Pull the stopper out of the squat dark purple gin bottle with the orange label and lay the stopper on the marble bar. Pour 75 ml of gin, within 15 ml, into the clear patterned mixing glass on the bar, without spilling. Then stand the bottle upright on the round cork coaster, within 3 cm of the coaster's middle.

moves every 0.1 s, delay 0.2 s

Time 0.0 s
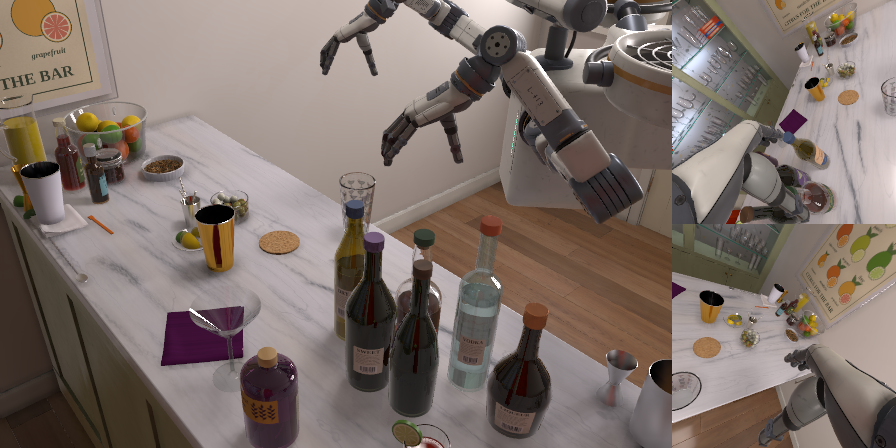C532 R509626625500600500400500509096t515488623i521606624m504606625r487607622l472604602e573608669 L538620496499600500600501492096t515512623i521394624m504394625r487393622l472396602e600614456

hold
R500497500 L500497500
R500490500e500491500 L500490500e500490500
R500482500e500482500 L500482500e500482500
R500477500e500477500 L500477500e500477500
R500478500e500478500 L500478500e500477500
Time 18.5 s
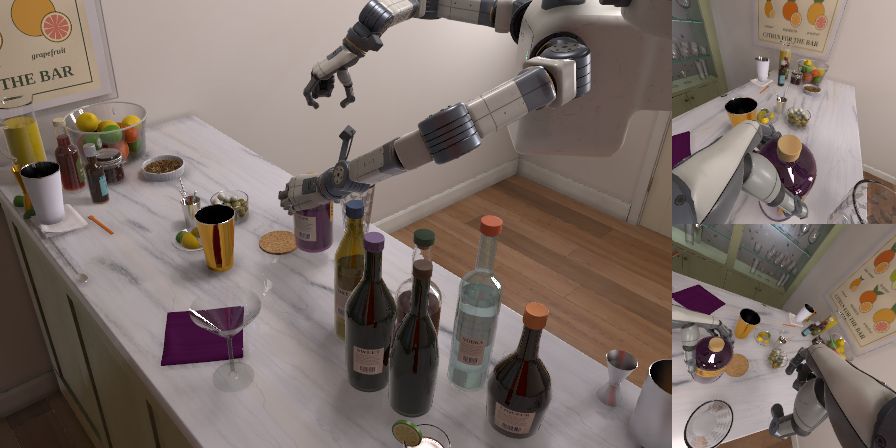C532 R497639597500600500401500488027t515518612i516576612m506543573r490540565l479539559e558594658 L486682561509574567599500487086t514509624i520408625m503407626r487409622l473413609e546607488

Rt500497499i500503500m500500501r500500501l500500501 L499510500
Rt500492497i499509500r500500502 L499504500t503473504i501523499m501514499r500507501
Rm500500503l500500502 L501502499
hold
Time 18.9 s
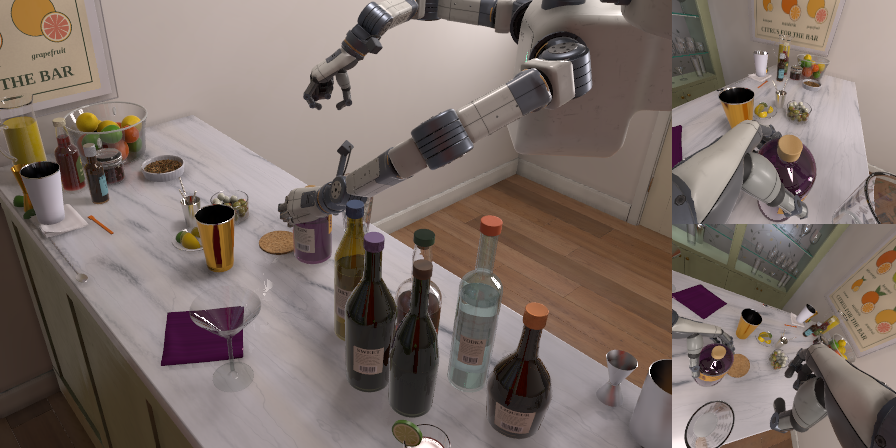C532 R496639596500600500401500488026t516518610i516576611m506543573r490540565l479539559e557594658 L486688561509574567599500487086t514509624i520408626m503407626r487409622l473413609e545611491

Lr501505500
hold
hold
L500498499
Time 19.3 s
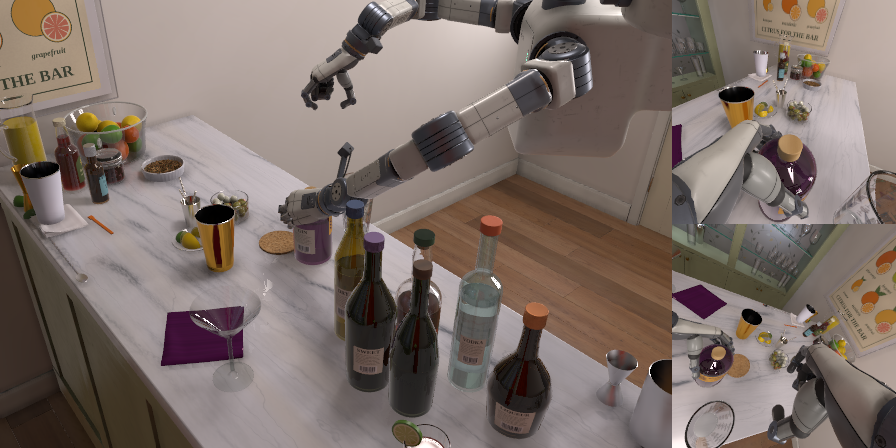C532 R496639596500600500401500488033t516514609i515580610m506543574r490540566l478539559e557594658 L486688561508574567599500487087t515509624i521408626m503407626r487409622l473413609e545611491

hold
R501499500
hold
R501499500
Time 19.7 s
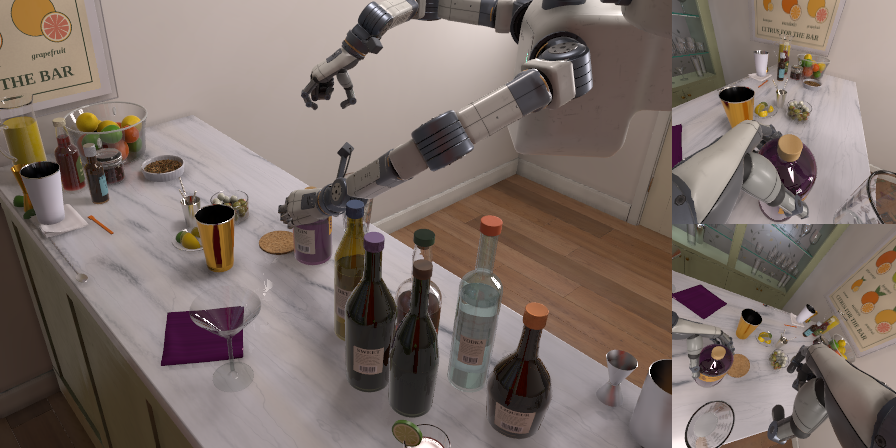C532 R497639596500600500401500488033t516514609i515580610m506543574r490540566l478539559e557594658 L486688561508574567599500487087t515509624i521408626m504407626r487409622l473413609e545611491

hold
hold
L500499500
L501503501t501479504i499518500m500510499r501504500
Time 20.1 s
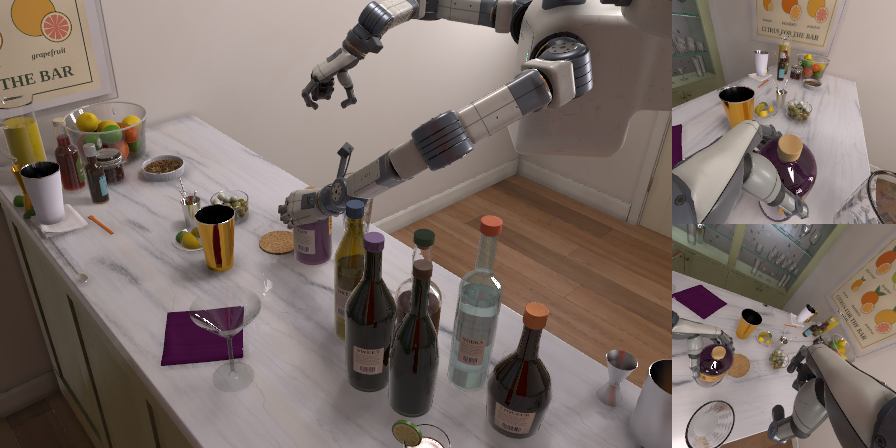C532 R497639596500600500401500488033t516514609i515580610m506543574r490540566l478539559e557594658 L486688561508574567599500487087t515509624i521408626m504407626r487409622l473413609e545611491

L501503500t500493502i500506501m500503500r500501500
Lt499500499i500499500m500499500r500499500l500499500
Lt499502499i500497500m500497500r500497500
Lt499503498i500495500m500495500r500495500l500496499
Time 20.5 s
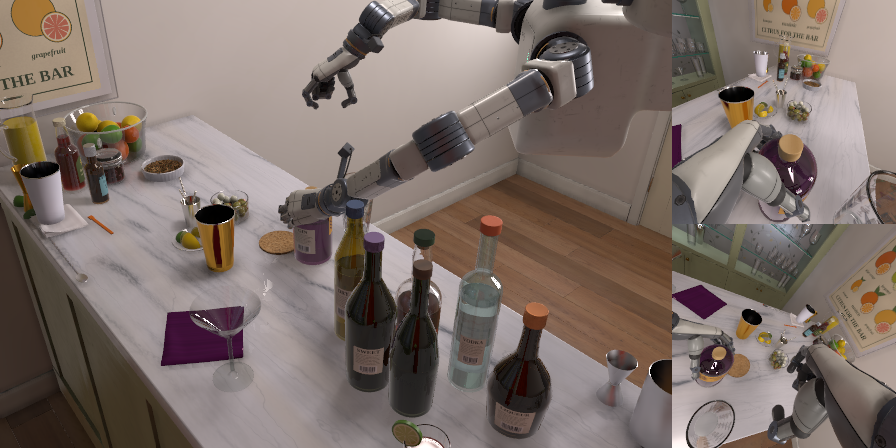C532 R497639596500600500401500488033t516514609i515580610m506543574r490540566l478539559e557594658 L486688561508574567599501487091t516512623i521407626m503406626r487409622l473412609e545612491

Lt500510494i500480494m500482496r500480497l500485493
Lt501513491l500480489
L501501500t499509495m501488496r500485496
Lt499502500i500495498m501494497r500493496l499489493
